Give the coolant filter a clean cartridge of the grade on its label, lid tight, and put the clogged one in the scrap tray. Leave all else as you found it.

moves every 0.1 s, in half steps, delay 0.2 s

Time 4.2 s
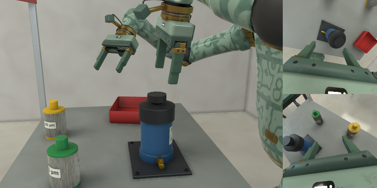C516 R472538462463569437414500551079e544536533 L514532409489598515480483597090e547497333

L492522542485536490500
L492516529493518496500
L493510519
L497506511501502502500
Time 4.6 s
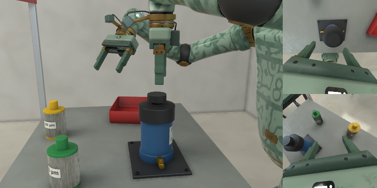C516 R472538462463569437414500551079e544536533 L512538419500600500514500599090e541490353

L499504504
hold
L500498500
hold
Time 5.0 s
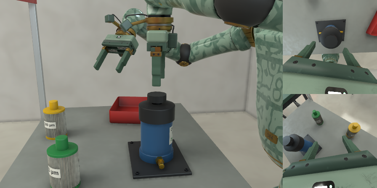C516 R472538462463569437414500551079e544536533 L511539421500600500515500599090e541491357

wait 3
L502498499
hold
hold
L501510502500500500495
L497522505499500498487
L495536506
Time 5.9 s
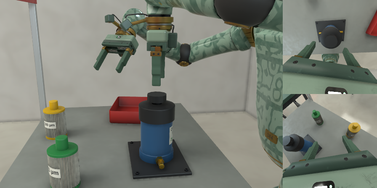C516 R472538462463569437414500551079e544536533 L511539422500600500515500599089e541491357

L495544506500500500495
L499542502
L500534500
L500524500
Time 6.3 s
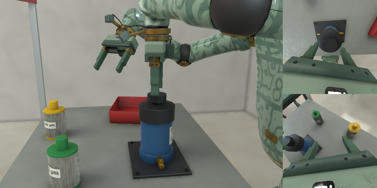C516 R472538462463569437414500551079e544536533 L510547423500600500515500599072e540495358

L500516500
L502508499
L502502499500500500466
hold
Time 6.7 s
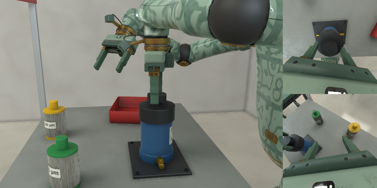C516 R472538462463569437414500551079e544536533 L510552423500600500515500599072e539498358

hold
hold
hold
hold
L501498502501476502500e499512498
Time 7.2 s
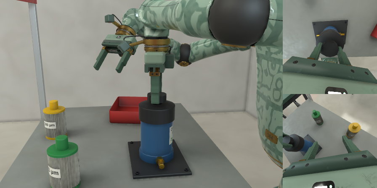C516 R472538462463569437414500551079e544536533 L510552422501600499515500599050e539499358

L501498502501448502500
L501498502501420502500
L501498502501400502500
L501498502501392504500
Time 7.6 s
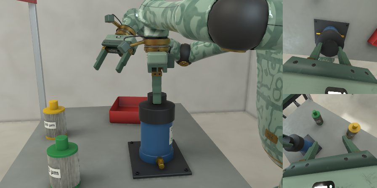C516 R472538462463569437414500551079e544536533 L510552422501600500492500600050e539500358

L501498504499392504500e498528501
L501498504499392504500
L501498504501392502500
L501498504501390502500
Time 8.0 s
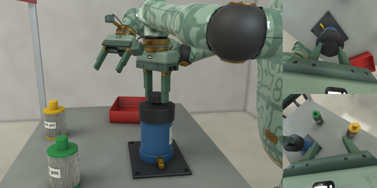C516 R472538462463569437414500551079e544536533 L510552422501600500425500566050e539504357

L501498504499392502500e500526506
L501498504499392502500
L501498504499392504500e501512502
L499498504499392504500e500498500
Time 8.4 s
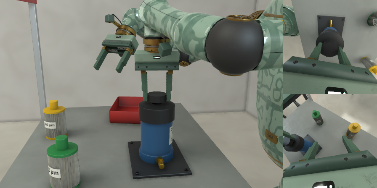C516 R472538462463569437414500551079e544536533 L510552422501600500400501503050e539509358

L499498504499392504500
L499498502497392505500e501500502
L499498502497390505500e500492500
L499498502497392503500
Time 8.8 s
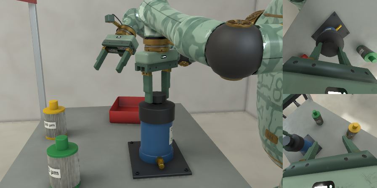C516 R472538462463569437414500551079e544536533 L510552422501600501433501425050e539511358

L499498502497392503500e499496504
L499498502495392504500
L499498502495390504500e500492506
L498498501494390502500e499488504
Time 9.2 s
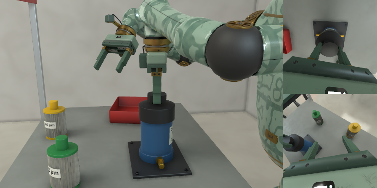C516 R472538462463569437414500551079e544536533 L510552422501600502504502400049e539512358

L498498501494392502500e498488507
L498498501494392502500e498492507
L498498501494390500500e498490509
L500498500496390499500e498490509
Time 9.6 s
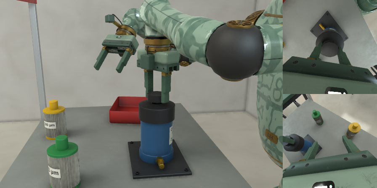C516 R473538462463569437414500551079e544536533 L510552422500600502573501432049e539512358

L500498500496390499500
L500498500496392499500e500494506
L500498500498394499500
L500498500498410499500
